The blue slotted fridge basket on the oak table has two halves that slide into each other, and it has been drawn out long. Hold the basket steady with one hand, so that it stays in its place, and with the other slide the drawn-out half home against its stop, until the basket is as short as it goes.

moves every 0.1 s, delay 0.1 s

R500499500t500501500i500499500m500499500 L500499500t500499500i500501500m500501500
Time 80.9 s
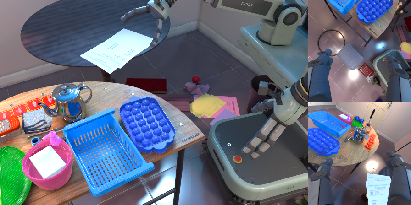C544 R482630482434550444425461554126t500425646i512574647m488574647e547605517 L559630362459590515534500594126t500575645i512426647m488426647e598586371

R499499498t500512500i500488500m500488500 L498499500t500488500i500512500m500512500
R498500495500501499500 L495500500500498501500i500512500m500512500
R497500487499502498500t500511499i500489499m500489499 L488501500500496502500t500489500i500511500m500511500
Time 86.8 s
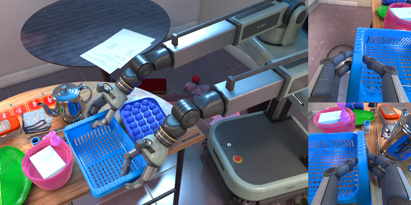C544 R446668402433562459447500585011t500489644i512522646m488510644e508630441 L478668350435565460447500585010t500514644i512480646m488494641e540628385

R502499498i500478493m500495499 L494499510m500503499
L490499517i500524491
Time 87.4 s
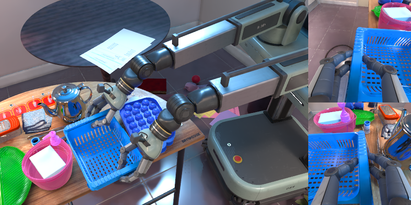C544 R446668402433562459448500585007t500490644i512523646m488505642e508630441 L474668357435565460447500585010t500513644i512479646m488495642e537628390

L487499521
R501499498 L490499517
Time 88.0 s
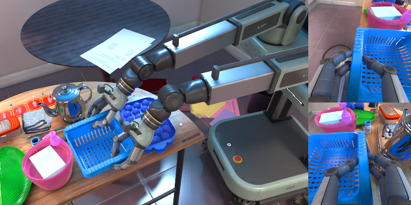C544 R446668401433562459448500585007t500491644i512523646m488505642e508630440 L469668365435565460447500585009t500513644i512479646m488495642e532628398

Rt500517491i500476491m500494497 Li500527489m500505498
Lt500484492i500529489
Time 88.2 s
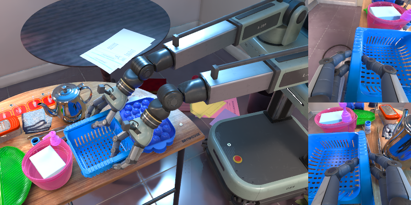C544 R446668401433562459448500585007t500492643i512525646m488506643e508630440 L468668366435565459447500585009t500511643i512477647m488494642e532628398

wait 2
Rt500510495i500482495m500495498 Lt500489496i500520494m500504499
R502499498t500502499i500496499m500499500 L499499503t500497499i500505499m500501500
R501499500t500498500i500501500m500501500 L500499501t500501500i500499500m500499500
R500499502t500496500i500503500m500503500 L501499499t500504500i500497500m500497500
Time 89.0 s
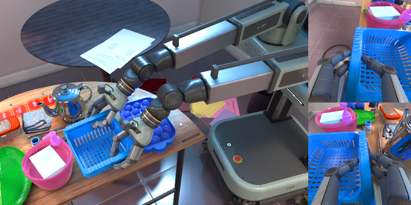C544 R447668401433562459447500585012t500489644i512528646m488510643e508630440 L468668366435565460447500585015t500514644i512474647m488491643e532628398

R497498505t500467502i500529500m500535503 L503498496t500532501i500472499m500460502
Rt500469502i500524500m500533503 L503498497t500529501i500479499m500467502
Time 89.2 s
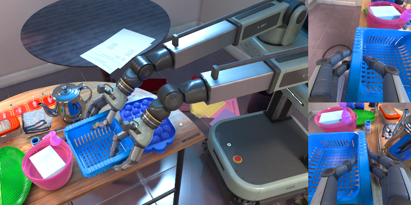C544 R446668402433562459447500585035t500476645i512537647m488520644e508630441 L469668365435565460448500585037t500526645i512466647m488479645e532628397

R500494503i500511500m500523501 L503494498i500490500m500479501
R503489504t500490500i500498500 L504489501i500499500
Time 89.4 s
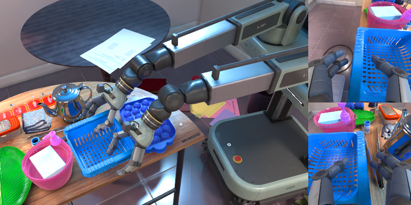C544 R446668402433562459447500585075t500456646i512554647m488542647e508629441 L469668365435565460448500585075t500545645i512450647m488456646e533628397

R507479506i500495500 L508479504
R512469508 L512469508
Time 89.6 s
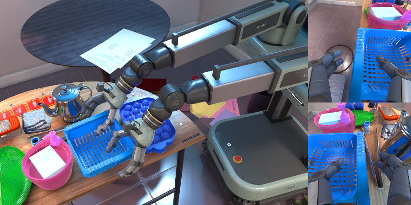C544 R446667402433562459447500585082t500452646i512553647m488547647e508629441 L470667365435565460447500585081t500549645i512450647m488452646e533627397

R520458513 L520458512t500501500
R527451517 L526451517
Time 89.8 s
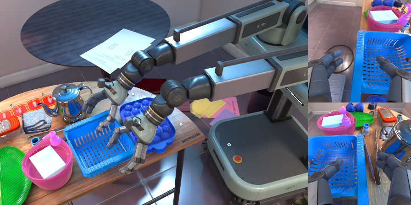C544 R448663404433562459447500585082t500450646i512550647m488549646e510625443 L471663366435565460447500585082t500549645i512450647m488451647e535623398

R533448521 L533449520
R536450522 L536450523
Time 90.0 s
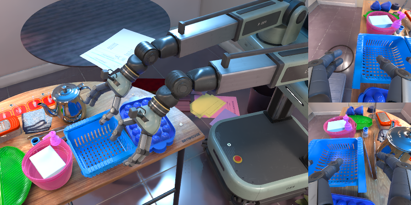C544 R451655406433562459447500585082t500450646i512550647m488549646e513619445 L475655368435565460448500585082t500550645i512451647m488451647e538617400

R535456521 L535456522
R531463519 L531463520
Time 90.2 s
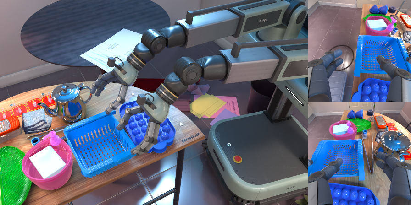C544 R459645411433562459447500585082t500450646i512550647m488549646e522609450 L482645373435565460448500585082t500550645i512451647m488451647e547608405

R523473515 L523473514
R516482510 L515482510
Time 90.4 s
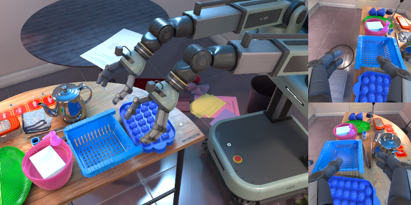C544 R464639414433562459447500585082t500450646i512550647m488549646e526604453 L487639376435565460448500585082t500550645i512451647m488451647e552604408

R508490505 L508490505
R504495502
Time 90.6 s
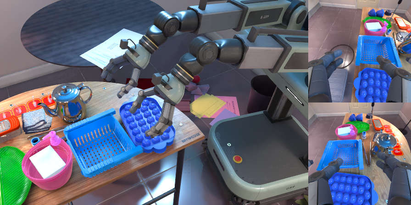C544 R466636415433562459447500585082t500450646i512550647m488549646e528603454 L490636377435565460448500585082t500550645i512451647m488451647e553602409

R501498501
hold
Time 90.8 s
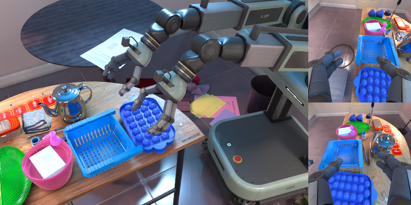C544 R467636416433562459447500585082t500450646i512550647m488549646e528603454 L490636378435565460447500585082t500550645i512451647m488451647e553602409

hold
hold
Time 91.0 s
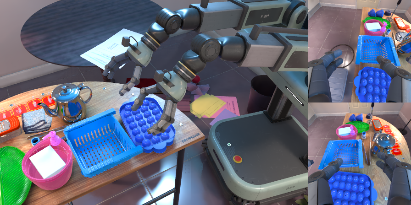C544 R467636416433562459447500585082t500450646i512550647m488549646e529603454 L490636378435565460447500585082t500550645i512451647m488451647e553602409

hold
hold
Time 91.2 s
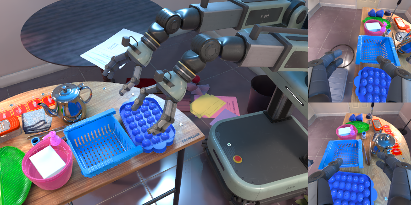C544 R467636416433562459447500585082t500450646i512550647m488549646e528603454 L490636378435565460447500585082t500550645i512451647m488451647e553602409

hold
hold
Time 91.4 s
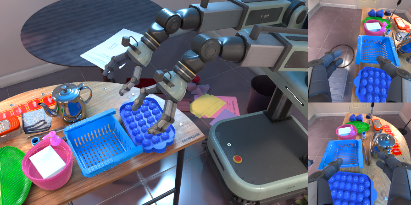C544 R467636416433562459447500585082t500450646i512550647m488549646e528603454 L490636378435565460447500585082t500550645i512451647m488451647e553602409

hold
hold
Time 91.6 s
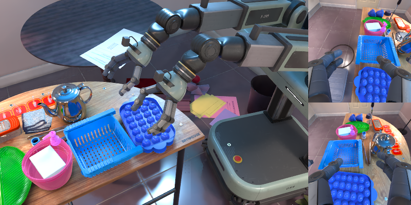C544 R467636416433562459447500585082t500450646i512550647m488549646e528603454 L490636378435565460447500585082t500550645i512451647m488451647e553602409

done
